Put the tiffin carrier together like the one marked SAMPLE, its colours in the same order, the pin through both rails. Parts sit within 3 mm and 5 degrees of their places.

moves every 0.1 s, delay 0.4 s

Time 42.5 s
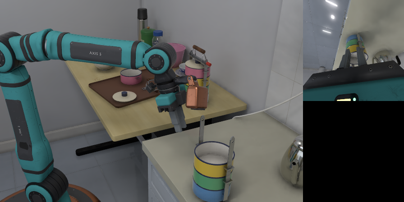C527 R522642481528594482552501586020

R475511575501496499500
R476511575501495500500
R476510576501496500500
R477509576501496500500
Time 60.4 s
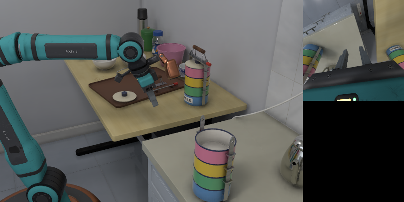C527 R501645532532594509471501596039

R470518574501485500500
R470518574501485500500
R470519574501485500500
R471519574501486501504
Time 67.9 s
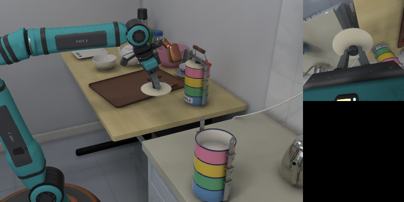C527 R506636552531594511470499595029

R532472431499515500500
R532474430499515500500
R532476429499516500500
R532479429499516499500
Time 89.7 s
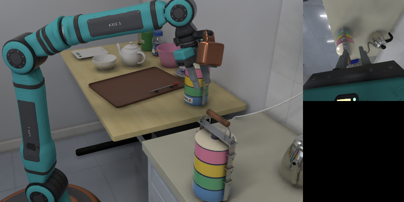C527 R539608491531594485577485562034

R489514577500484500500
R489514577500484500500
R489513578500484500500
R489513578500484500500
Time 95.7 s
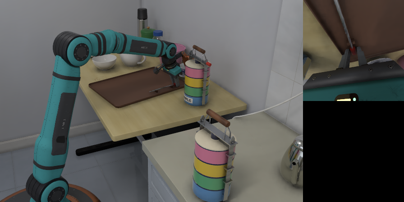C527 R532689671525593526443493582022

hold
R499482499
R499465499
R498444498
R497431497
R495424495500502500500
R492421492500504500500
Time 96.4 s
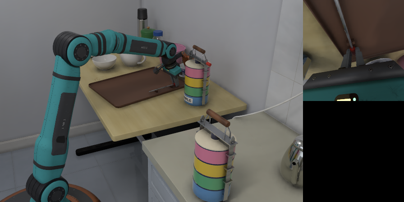C527 R532689671525593526443493582013

R488421488500507500500
R485424482500510500500
R488431468499512499500
R493442453499513499500
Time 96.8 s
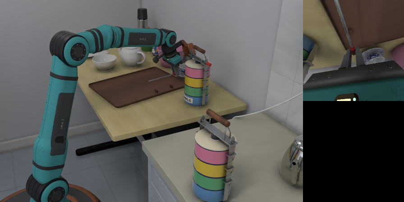C527 R532671671526593526443493582013

R501455439499513500500
R507466430499513500500
R513476425499513500500
R516482423499513500500
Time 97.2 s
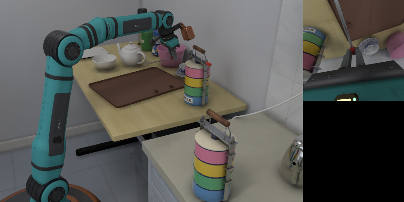C527 R528648666528593524450493586013

R518487421499513500500
R519490421499513500500
R520492421499513499500
R521494421499513499500
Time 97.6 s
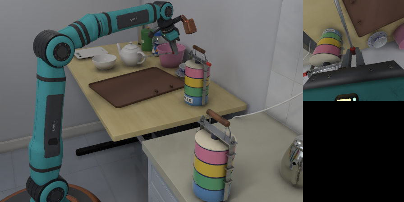C527 R530636644531593518464494593013

R521495421499513499500
R522496421499513500500
R522496421499513500500
R522496421498513500500
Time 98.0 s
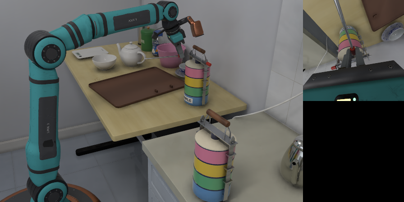C527 R535633624533593515475494597013

R522496421498513500500
R522496421498513500500
R521496421499513500500
R521496421499513499500
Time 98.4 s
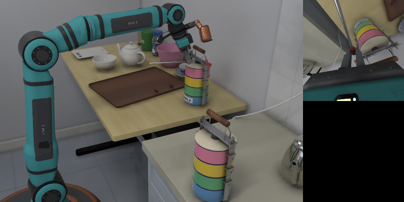C527 R542632601535593510488494599013

R521496421499513499500
R522496421499513499500
R522496421499513500500
R522496421498513500500
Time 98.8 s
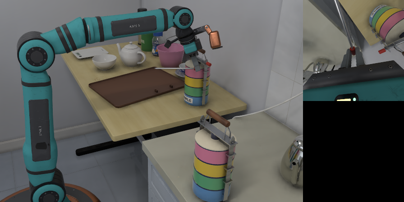C527 R549631577535594504502495600013

R521496421498513500500
R521496422498513500500
R522496422499513500500
R522496422499513500500
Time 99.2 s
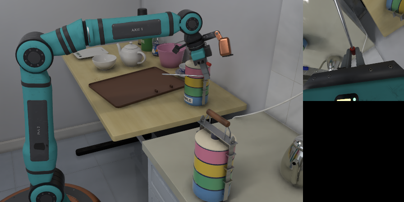C527 R555630553536593499515495599013

R521497422499513500500
R521496422499513500500
R521497422499513500500
R521496422499513500500
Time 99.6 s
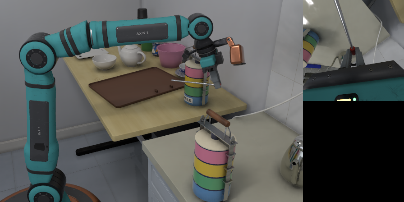C527 R562629530535593493529496596013

R521497422498513500500
R521496422498513500500
R521496422498513500500
R521496422499513500500
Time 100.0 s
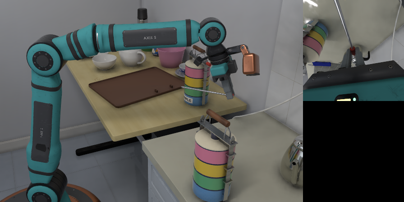C527 R569628504533594488543496590013

R521497422499513500500
R521497423499513500500
R521496423499513501500
R520496423499513501500
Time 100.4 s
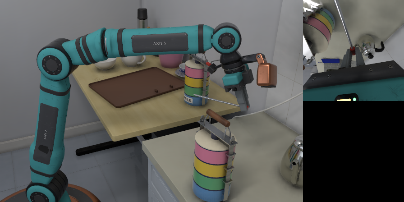C527 R575627483531593483553497585013

R519496423499513501500
R517498423499513500500
R515498423499513500500
R512500422499513500500
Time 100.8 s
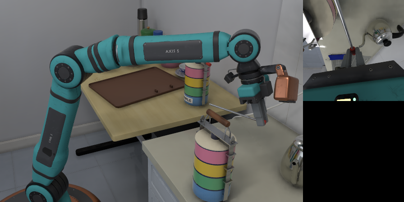C527 R581626459528594479564498577013

R507503421499512500500
R501506423499512500500
R488511431499512500500
R478515443499511501500
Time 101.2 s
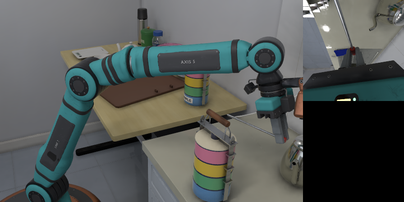C527 R587626436525594475574498567013

R473515462499509501500
R474512478499507500500
R481508491
hold
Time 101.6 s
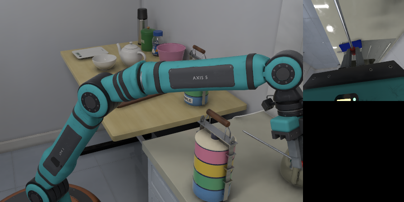C527 R589628412521594472582499557013

hold
hold
hold
hold
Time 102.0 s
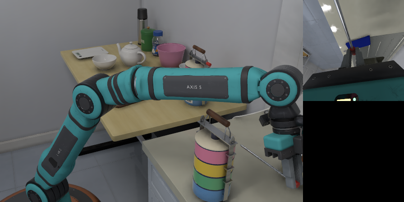C527 R582632402518594470587499550013

hold
hold
R499498502
R498498503
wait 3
R499498501
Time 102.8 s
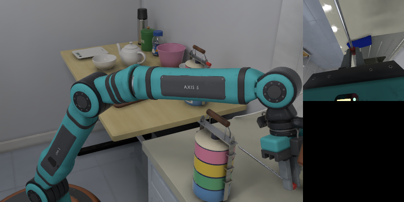C527 R581633402518593469587499549013

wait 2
R496498506
R493498511
R491498515
R490497515
R491497514
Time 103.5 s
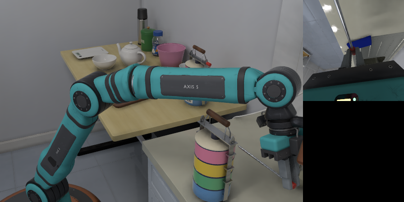C527 R581633403518593469587499549013

R491498514500500501500
R490499517
R487498521
R483498528
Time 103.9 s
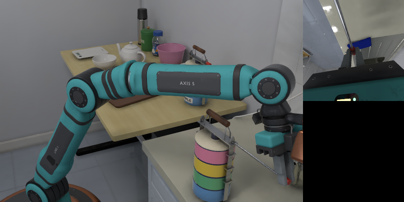C527 R579633406518593469587499549013

R480498534
R478498538
R477498540
R476498540
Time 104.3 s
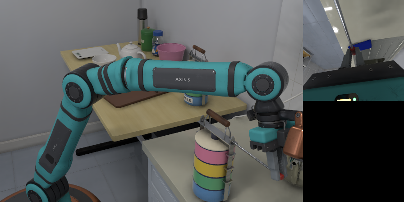C527 R575633412517593469587500549013

R476498541
R477498539
R479498535
R483498528
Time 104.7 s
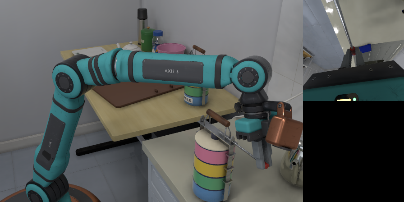C527 R570633422517593469587500549013

R487499522
R490498516
R492499514
R492498513
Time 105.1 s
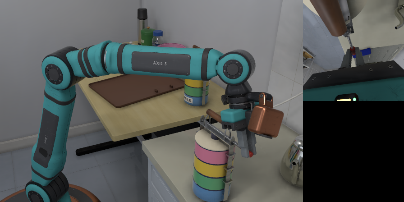C527 R563633433517593469587500549013

R492497512
R494498509
hold
hold
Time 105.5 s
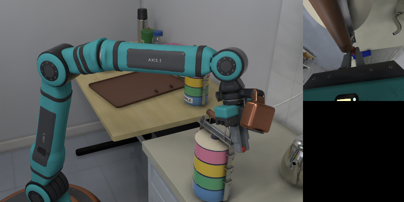C527 R560633439517594469587500549013

hold
hold
R498498501500500500512
hold
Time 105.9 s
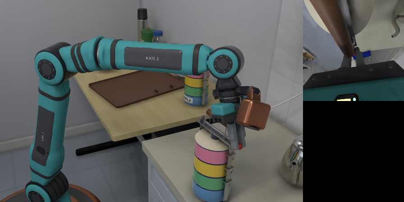C527 R559633441517594469587500549013

hold
hold
R499496500500500499506
R497484498
R492470497502500498509
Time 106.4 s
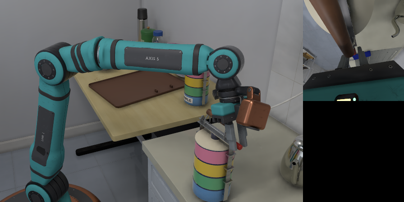C527 R559633441517594469587500549025

R475463503505500496500
R457464511509500493507
R444469519511500491500
R440473521512500490500
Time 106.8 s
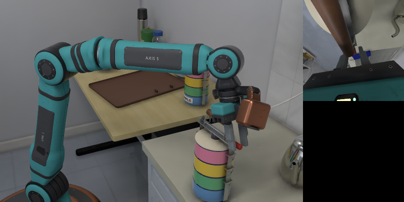C527 R559632441518594469587500549031

R451480519510499492500
R463486514508499494500
R478491509
R488495505502500499503
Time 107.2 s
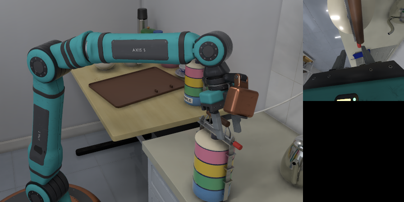C527 R549622442523594476587492549047

R495497502
hold
hold
hold
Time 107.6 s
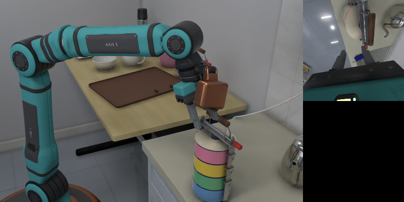C527 R536617447530594485585480548047

hold
R487493501
R475487500
R459479500
R450475499
R448475499
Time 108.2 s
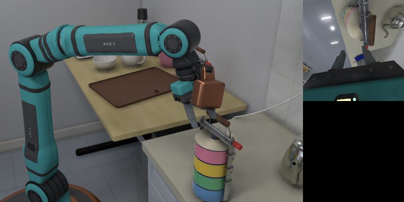C527 R536616448530594485585480548050

R452476499
R462481500
R472486500500500500500
R483492500
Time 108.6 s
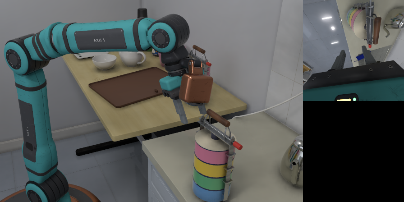C527 R527612447530594485585480548050

R490495500
hold
hold
hold
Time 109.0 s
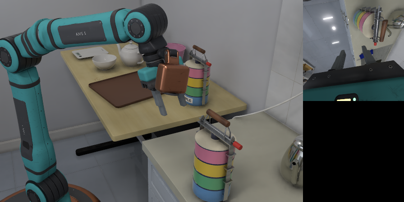C527 R514606447530594485585480548050

hold
hold
hold
hold
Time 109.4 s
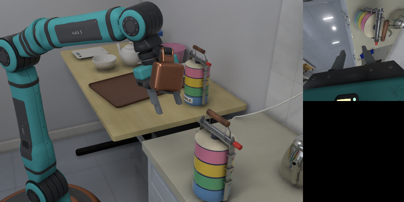C527 R512605447530594485585480548050

hold
hold
hold
hold
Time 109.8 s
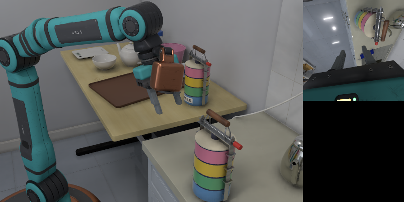C527 R512605447530594485585480548050

hold
hold
hold
hold
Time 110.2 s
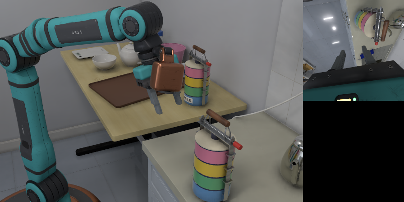C527 R512605447530594485585480548050

done
